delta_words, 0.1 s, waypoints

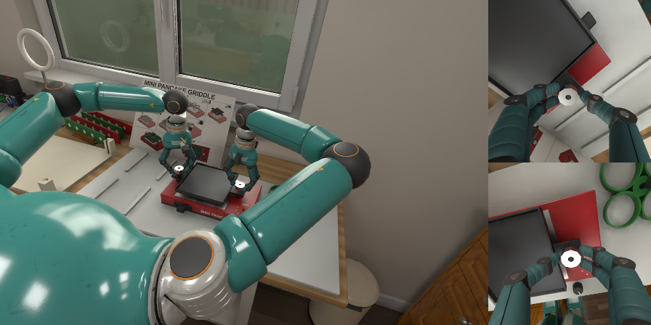R 44 525 644, 0 100 0, 90 0 -44, 28, tips 0 -23 146, 12 22 146, -12 22 146. L -164 527 702, 0 100 0, -88 0 -47, 30, tips 0 24 145, 12 -23 147, -12 -24 147. Base. Camera 636, 6 56 82, 99 -11 0

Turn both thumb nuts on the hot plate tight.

R right 1 near 1 ccw 24 open 2t500499500i500501500m500501500 L left 1 ccw 21 close 1t500500500i500499500m500500500 B500501500
